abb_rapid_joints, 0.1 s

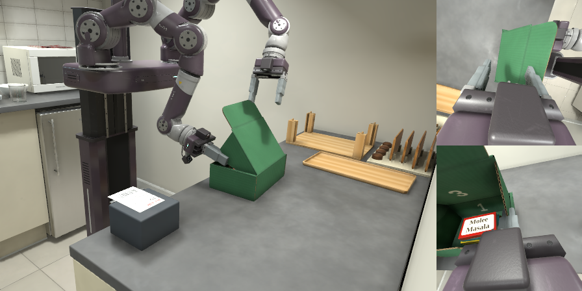R joints -25 64 43 94 24 -91 9, 474 -95 102, 95 0 -31, 0 -100 0, 2. L joints -8 46 -5 95 -142 -42 69, 530 32 275, 7 -42 -90, -100 -1 -7, 76. Torso joints 873. Base. Camera 921 -887 443, -49 82 -31, 85 53 5
T_ROB_R: MoveAbsJ [-25.1,64.2,42.6,94.2,23.7,-91.4,8.9], vmax, fine, tool0;
T_ROB_R: g_MoveTo 2.1;
T_ROB_L: MoveAbsJ [-8.0,46.4,-4.9,95.3,-142.2,-41.6,69.2], vmax, fine, tool0;
T_ROB_L: g_MoveTo 76.0;
Set_torso [873.4];
Set_base [0.0,0.0,0.0];

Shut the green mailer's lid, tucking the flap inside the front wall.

T_ROB_R: MoveAbsJ [-25.0,64.3,42.7,94.1,23.4,-91.8,9.2], vmax, fine, tool0;
T_ROB_R: g_MoveTo 0.3;
T_ROB_L: MoveAbsJ [-7.9,45.7,-4.0,97.1,-140.9,-40.4,67.0], vmax, fine, tool0;
Set_base [-0.1,0.0,0.0];
